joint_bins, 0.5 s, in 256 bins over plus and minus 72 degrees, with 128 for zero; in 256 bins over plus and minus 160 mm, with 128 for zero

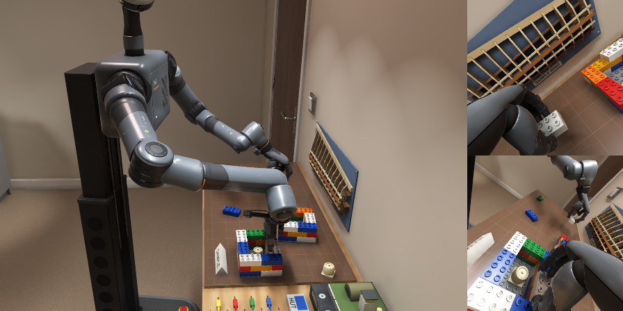R joints 35 64 -51 89 108 -62 -76, 517 -271 104, 0 -1 -100, -1 100 -1, 42, tips 17 17 124, 26 76 125, 6 76 125, -13 40 66. L joints 18 37 -48 105 4 -70 66, 551 141 107, 1 0 -100, -99 -12 -1, 28, tips 16 -24 123, 25 -69 125, 6 -69 124, -13 -42 59. Torso joints 836. Base. Camera 477 -1283 825, -7 91 -40, 100 8 2

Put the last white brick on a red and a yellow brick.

128 128 128 128 128 128 128 111 128 128 128 128 128 128 128 128 128 128 128 128 144 102 115 109 122 122 130 35 128 128 128 128 128 128 128 128 128 128 128 128 128 128 128 128
